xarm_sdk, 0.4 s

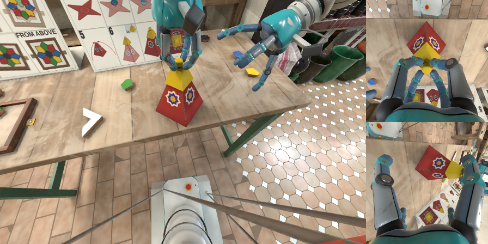R 415 -192 954, -7 73 -68, 65 55 52, 126, tips 0 -82 118, 82 0 118, 0 81 118, -82 0 118. L 402 -34 984, 0 1 -100, -78 63 1, 24, tips 0 18 123, 19 0 123, 0 -19 123, -18 0 123. Base. Head -8 60. Camera 143 -9 1154, 50 -7 -86, -14 -99 0
right.set_servo_cartesian([415.3, -192.4, 954.2, 142.4, -31.1, 152.0])
right.set_gripper_position(850)
right.move_thumb(0.0, -81.5, 117.8)
right.move_index(82.0, 0.0, 117.8)
right.move_middle(0.0, 81.4, 118.0)
right.move_ring(-81.8, 0.0, 117.8)
left.set_servo_cartesian([402.1, -34.3, 984.2, 179.7, 0.8, -128.8])
left.set_gripper_position(162)
left.move_thumb(0.0, 18.2, 122.8)
left.move_index(19.1, 0.0, 123.4)
left.move_middle(0.0, -19.2, 123.0)
left.move_ring(-18.2, 0.0, 123.1)
base.move(0.0, 0.0, 0.0)
head.move(-7.8, 59.5)

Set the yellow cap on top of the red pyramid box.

right.set_servo_cartesian([415.2, -192.4, 954.3, 142.4, -31.0, 152.0])
right.move_thumb(0.0, -81.6, 117.7)
right.move_index(81.6, 0.0, 117.5)
right.move_middle(0.0, 81.8, 117.5)
right.move_ring(-81.4, 0.0, 117.5)
left.set_servo_cartesian([401.7, -34.4, 984.4, 179.7, 0.8, -128.8])
left.set_gripper_position(272)
left.move_thumb(0.0, 26.6, 122.7)
left.move_index(27.7, 0.0, 123.4)
left.move_middle(0.0, -27.6, 123.0)
left.move_ring(-26.7, 0.0, 123.2)
